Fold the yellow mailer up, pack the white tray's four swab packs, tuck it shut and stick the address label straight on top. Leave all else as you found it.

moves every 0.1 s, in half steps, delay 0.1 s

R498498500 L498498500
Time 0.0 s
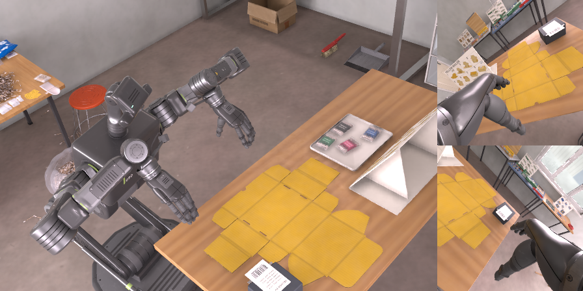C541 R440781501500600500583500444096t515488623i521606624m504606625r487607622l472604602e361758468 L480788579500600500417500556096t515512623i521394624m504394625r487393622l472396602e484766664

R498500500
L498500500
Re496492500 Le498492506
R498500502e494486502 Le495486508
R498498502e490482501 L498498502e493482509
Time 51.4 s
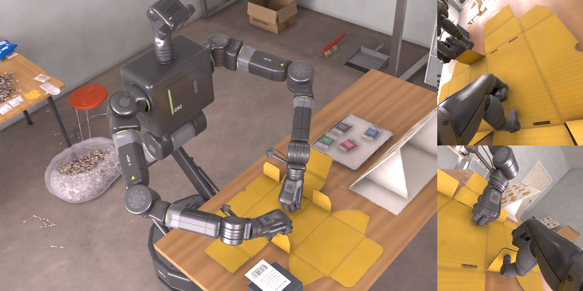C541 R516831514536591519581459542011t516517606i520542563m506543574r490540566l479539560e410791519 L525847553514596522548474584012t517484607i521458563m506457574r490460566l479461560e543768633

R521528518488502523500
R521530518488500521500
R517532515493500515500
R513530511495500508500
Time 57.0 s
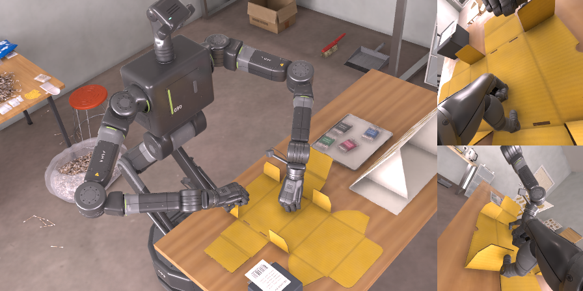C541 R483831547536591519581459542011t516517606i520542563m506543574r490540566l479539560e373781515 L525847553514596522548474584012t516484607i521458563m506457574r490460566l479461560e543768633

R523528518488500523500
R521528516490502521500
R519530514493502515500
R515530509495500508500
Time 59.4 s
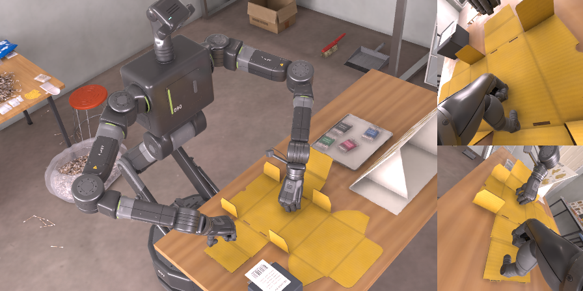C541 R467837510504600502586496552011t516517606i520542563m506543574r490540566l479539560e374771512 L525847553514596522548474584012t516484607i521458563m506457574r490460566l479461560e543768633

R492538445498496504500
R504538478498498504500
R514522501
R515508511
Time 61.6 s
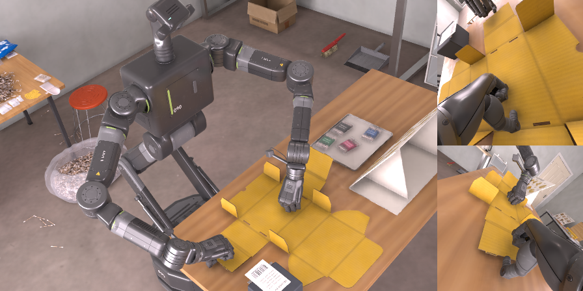C541 R467841500527595517580468552013t516515608i520542563m506543574r490540566l479539560e375780514 L525847553514596522548473584012t516485607i521458563m506457574r490460566l479461560e543768633

R506482504520500470500
R509476507514500479500e497526512
R515470513
R523462520
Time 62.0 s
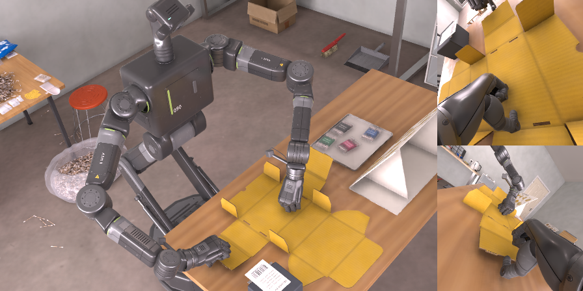C541 R467837500544585528572448546013t516515607i520542563m506543574r490540566l479539560e373786517 L525847553514596522548473584012t516485607i521458563m506457574r490460566l479461560e543768633

R528460524502498500500
R532464531
R534474533
R526488524
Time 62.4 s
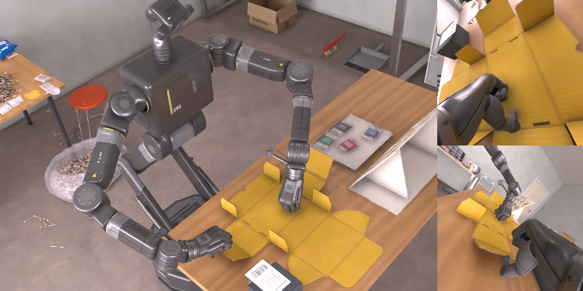C541 R470828503544585528571448547012t516516607i520542563m506543574r490540566l479539560e371783516 L525847553514596522548474584012t516485607i521458563m507457574r490460566l479461560e543768633

R517502515
hold
hold
hold
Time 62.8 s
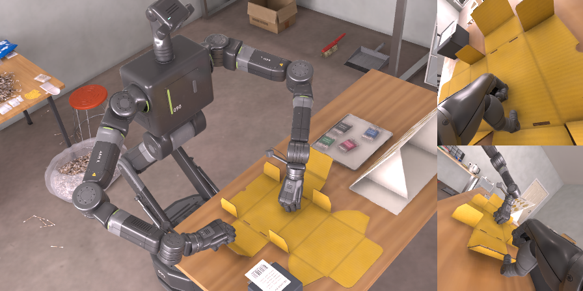C541 R472825505544585528571448547010t516518606i520542563m506543574r490540566l479539560e372783516 L525847553514596522548474584012t516484607i521458563m507457574r490460566l479461560e543768633

R519520516500500502500
R528530526498500506500
R536546533495498514500
R537562535492498519500
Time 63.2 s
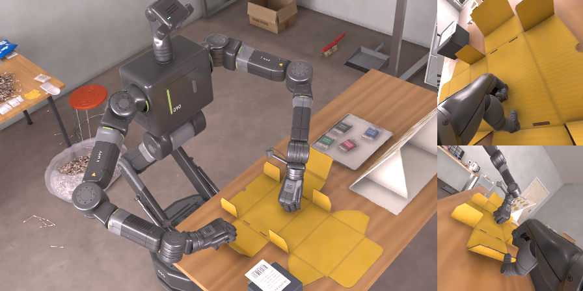C541 R473825506543586526572449547008t516520605i520542563m506543574r490540566l479539560e372782516 L525847553514596522548474584012t516484607i521458563m507457574r490460566l479461560e543768633

R539562537490498519500
R505500492502500498500 L508504497500500500500 B500500500
R488448471t500499500 L508504499500500500500
hold
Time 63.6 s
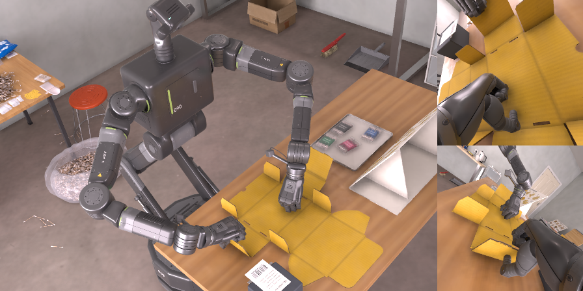C541 R478830510536591522576458549011t516517606i520542563m506543574r490540566l479539560e375782515 L525847553514596522548473584011t517484607i521458563m506457574r490460566l479461560e543768633

L498506506
hold
R502500504
R501508508504498500500 L500512504
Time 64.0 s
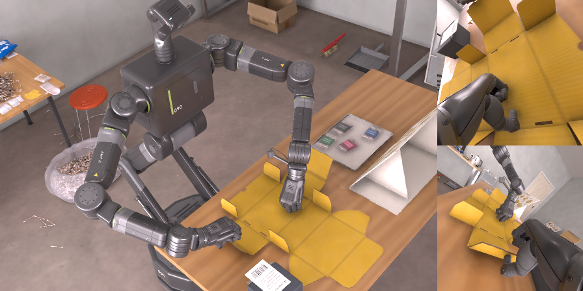C541 R476827507539589523575455548010t516518606i520542563m506543574r490540566l479539560e373782515 L525847552514596522548474584011t516483607i521458563m506457574r490460566l479461560e543768633

R503516512504496498500 L498520504
R507520515502498500500 L498526506
R511518517498500504500 L498530506
R519510520495500510500
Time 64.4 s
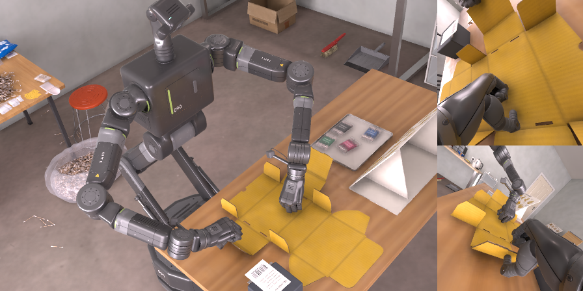C541 R476829510539588526574453548010t516518606i520542563m506543574r490540566l479539560e374784516 L525847552515596522547474584011t516484607i521458563m506457574r490460566l479461560e543768633

R524500522491500515500e515480489
R526482522486500519500e519464483
R528466524486500523500
R532458529486500523500
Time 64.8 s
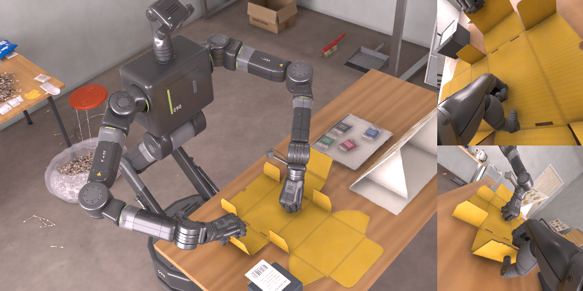C541 R479830513530593519578464551012t515516607i520542563m506543574r490540566l479539560e377780514 L525847552515596522547473584012t516484607i521458563m507457574r490460566l479461560e543768633

R538458533486502523500
R543462538486502523500
R549468544486502525500
R554478550486502527500t502505498
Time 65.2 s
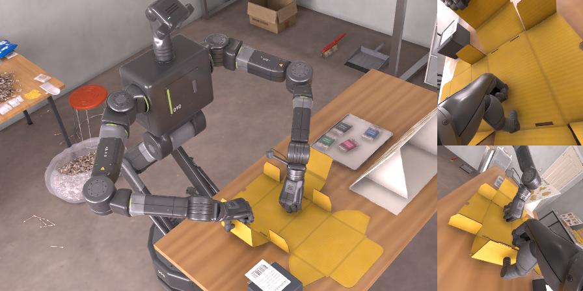C541 R484821519513599508582485555015t515513608i520542563m506543574r490540566l479540560e385771510 L525847552515596522547473584012t516484607i521458563m507457574r490460566l479461560e543768632

R558488555484502529500e593462497
R565500561484504529500e604462504
R560508555488504523500 L500530506
R525512518500504506500
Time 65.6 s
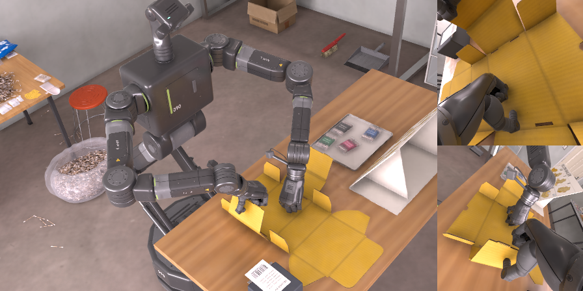C541 R494816529492599493582511556017t513511609i520542563m506543574r490541566l480540561e404762509 L525847552515596522547473584012t515484607i521458563m507457574r490460566l479461560e543768632

R484512477511506491500
R460510453518506481500
R454510448522506480500
R445514439522504476500
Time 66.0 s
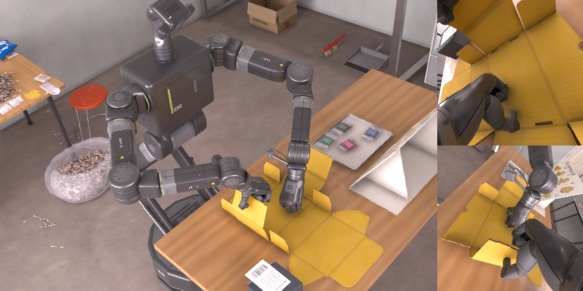C541 R494815528493600493582509556014t514513608i520542563m506543574r490540566l480540559e402762509 L525847552515596522547474584011t516484607i521458563m506457574r490460566l479461560e543769632

R435520431522504476500
R433528429516504481500e413526509
R439532435509502489500e439514509
R452530448502500498500
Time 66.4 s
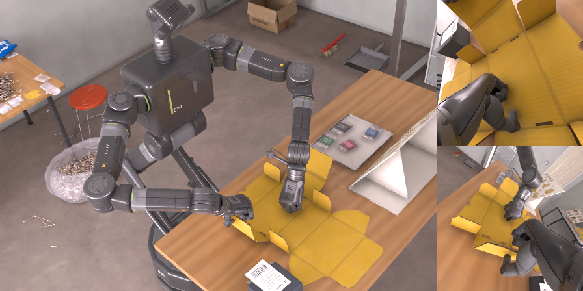C541 R481819516509599506583489555010t516518606i520542563m506543574r490540566l479539560e383769510 L525847552515596522547473584012t516484607i521458563m506457574r490460566l479461560e543768632

R461528455498500506500
R463524459495500510500
R467520463495500510500
R480514476
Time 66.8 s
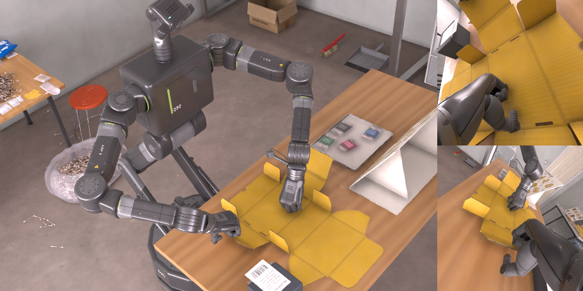C541 R471824506508600505583490555010t516518606i520542563m506543574r490540566l479539560e377770511 L525847552515596522547474584012t516484607i521458563m506457574r490460566l479461560e543768632

hold
hold
R504500500
hold
hold
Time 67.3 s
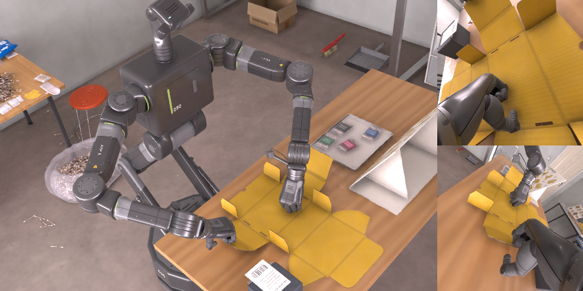C541 R468826503506600504583493555010t516518606i520542563m506543574r490540566l479539560e376770511 L525847552515596522547473584012t516484607i521458563m506457574r490460566l479461560e543768632

R504502500
hold
R504502498
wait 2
R466500523498510506500
